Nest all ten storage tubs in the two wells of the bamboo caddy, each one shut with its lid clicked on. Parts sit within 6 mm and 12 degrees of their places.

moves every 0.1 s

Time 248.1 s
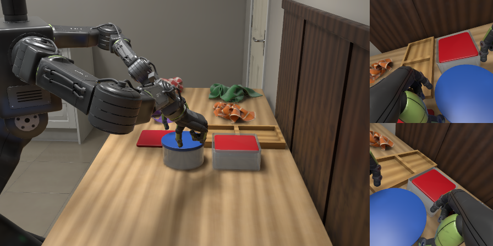C521 R507622521494597525596498529036t514512624i515582625m506543574r490540566l479539559e465560430 L494621558509596475405501470036t515489625i515418625m506456574r491460566l479461559e427556627

R502508493t501506500i500493500m500500499r500500499 L497508508t501494499i501508499m500500499e498500503
R500511498t500503500i500498500m500500501r500501500 L498510503t500498500i500503500m500500501e500506499
R499512501t501509499i501491499m500500499r500500499 L499513501t500492499i500509499m500500499r500500499l500500499
R498511502t500499500i500502500m500500501r500500501 L499512499t500501500i500497500m500500501r499500500l500500501
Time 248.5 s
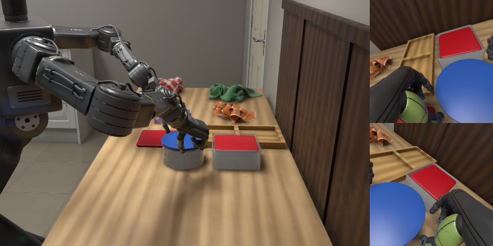C521 R507627520494597525596498529027t515517624i516575625m506543574r490540566l479539559e465561430 L493626559509596475405501470027t515483624i515425625m506456574r491460565l479461559e426558628

R498508502 L499509498i500497500
R498504503 L500504498r500500501l500500501
R497501505 L500500496
R496499508 L501499493
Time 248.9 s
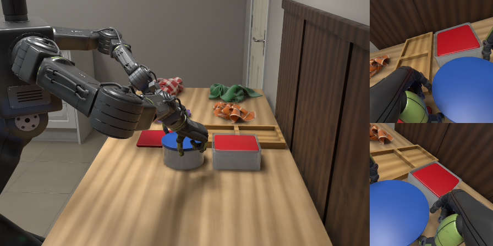C521 R507629521494597525596498529032t515514625i515579625m506543575r490540567l479539559e466563431 L494628558509596475405501470032t515485624i515421625m506456575r490460566l478461560e427560627

R496499510 L502499491
R496499509 L502499491
R496498507 L500499492500500500500
Rt505501500
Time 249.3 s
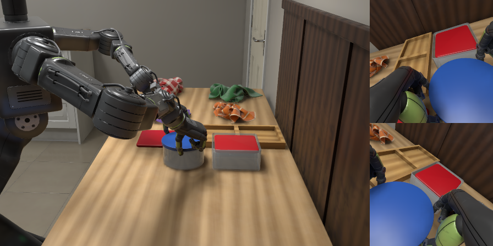C521 R506629523495597524596498528033t510513624i514580625m506543575r490540567l479539559e467564433 L495628556509597476405501469033t510486624i514420625m506456575r490460566l478461560e428561624

Ri501499500 Lt506499501i501501501
Rt507502500 Lt508499501i502501501
R497498505t508502500 L499498495
R497497505t509502501i502499501 L499497495t509499500i502502500
R497494505i502498501 L499495495t510499500i502502500
R497490505t510502501 L499491495t511498500
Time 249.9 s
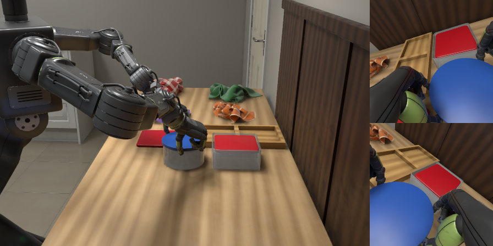C521 R506629523495597524596498528033t511514624i514581626m506543575r490540567l479539559e467564433 L495628556509597476405501469033t511487624i514420625m506456575r490460566l478461560e428560624

R496487505t511502500i502497500 L499487495i503502500
R496484505t512502500 L499483494t511498500
R496479506t512502500i502497500 L499479494t511498500e502488499
R496469506t512503500 L499469494t512497500e503480498
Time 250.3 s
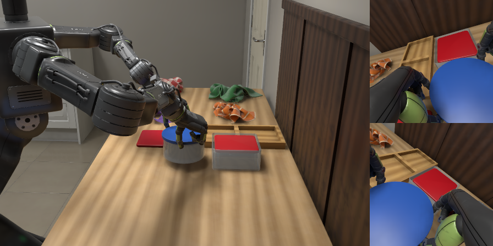C521 R506622523495597524596498528033t512513624i515580626m506543575r490540567l479539559e466562432 L495621556509597476405501469033t512486624i515420625m506456575r490460566l478461560e428557625

R496460505t513503500 L499460494i502503500e501476501
R496459505501499500500i502497500e501492501 L499459494t513497500e501477500
R495466505t513503500e502489501 L498465494
R495479505t513503500 L498478494
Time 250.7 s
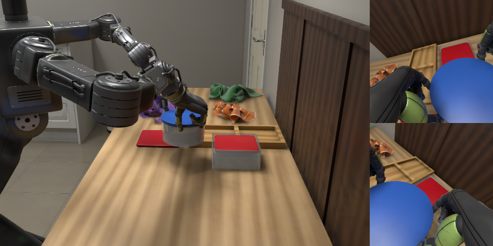C521 R506608522495597524596498529033t513514624i515580626m506543575r490540567l479539559e466557430 L495606556509597476405501469033t513486624i515420625m506456575r490460566l478461560e428547626

Rt513503500i502497499 Lt513497500
Rt514503500 Li501503500
Rt514504500 Lt514496500
Ri502496500
Li501504500
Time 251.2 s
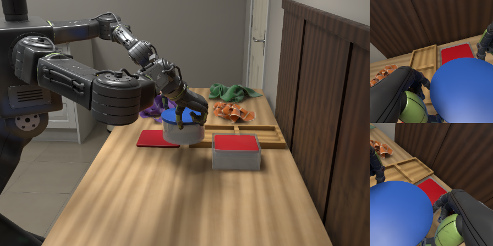C521 R507607522494597524596498529033t514514624i516580625m506543575r490540567l479539559e466556430 L495606556509597476405501470033t514486624i515420625m506456575r490460566l478461560e428546627

Ri501496500 B501500499
Lt515496500 B502500498
Rt514504499 B504500496
Lt515495500 B505500495
